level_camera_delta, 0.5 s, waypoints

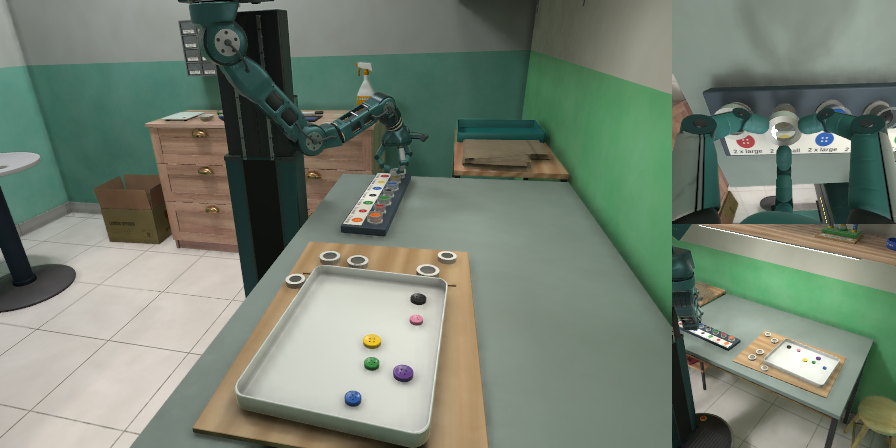R 187 442 1417, 0 100 0, -75 0 -66, 36, tips 0 -27 136, 23 13 137, -23 13 136. Base. Camera 509, -2 41 91, 100 4 0

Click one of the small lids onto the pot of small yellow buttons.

R499516499500500500486t500506497i491494495m509495495
